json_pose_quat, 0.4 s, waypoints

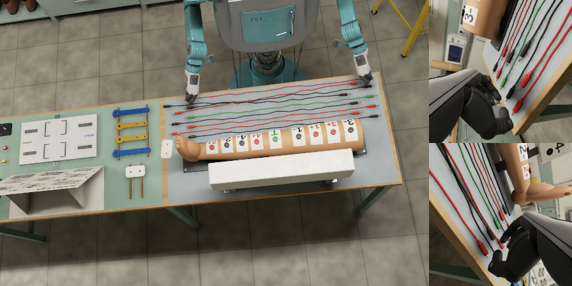R 244 -365 41, 2 -46 -89, 100 -1 3, 8, tips 17 31 106, 18 64 108, 6 44 74. L 252 395 42, 0 45 -89, -100 0 0, 8, tips 18 -30 107, 18 -64 108, 7 -43 74. Base. Camera 1070 -81 1808, -32 -10 -94, 8 99 -13
{"right": {"position": [0.244, -0.365, 0.041], "rotation": [0.177, 0.692, 0.682, -0.156], "gripper": 0.008, "thumb": [0.017, 0.031, 0.106], "index": [0.018, 0.064, 0.108], "middle": [0.006, 0.044, 0.074]}, "left": {"position": [0.252, 0.395, 0.042], "rotation": [0.166, -0.687, 0.688, 0.164], "gripper": 0.008, "thumb": [0.018, -0.030, 0.107], "index": [0.018, -0.064, 0.108], "middle": [0.007, -0.043, 0.074]}, "base": [0.000, 0.000, 0.000]}

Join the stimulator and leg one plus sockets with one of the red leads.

{"right": {"position": [0.241, -0.365, -0.004], "rotation": [0.185, 0.697, 0.677, -0.145], "index": [0.017, 0.064, 0.108]}, "left": {"position": [0.247, 0.395, -0.004], "rotation": [0.167, -0.684, 0.691, 0.164], "thumb": [0.018, -0.030, 0.106], "index": [0.017, -0.063, 0.108]}}
